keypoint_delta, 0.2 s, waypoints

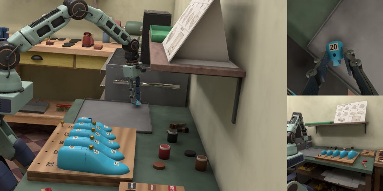R 1 521 1874, 17 98 5, -55 14 -83, 34. Base. Camera 573, 2 26 97, 100 -8 0

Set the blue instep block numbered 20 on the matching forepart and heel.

R468479406487503493505497501 B500500500
